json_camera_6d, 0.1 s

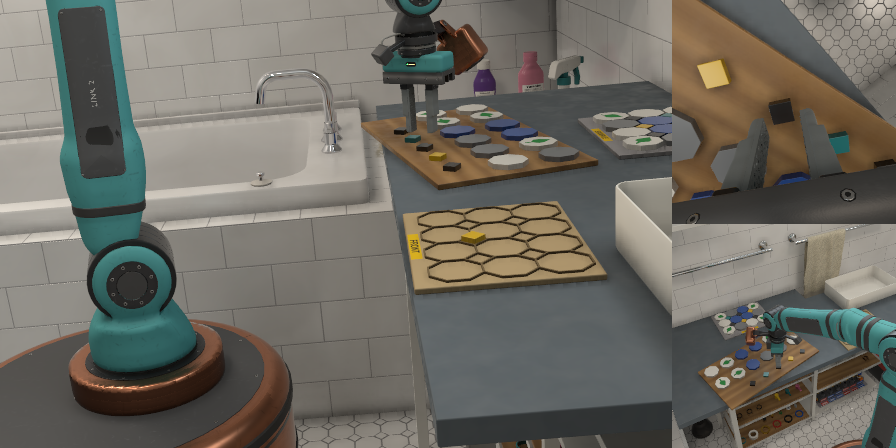R 145 -168 1592, 9 94 32, -84 -10 53, 28. Camera 415, -9 -94 -32
{"arm": {"position": [0.145, -0.168, 1.592], "rotation": [-0.530, 0.316, -0.787, -0.843, -0.096, 0.529], "gripper": 0.028}}

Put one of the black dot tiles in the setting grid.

{"arm": {"position": [0.147, -0.151, 1.596], "rotation": [-0.493, 0.320, -0.809, -0.865, -0.083, 0.494], "gripper": 0.028}}
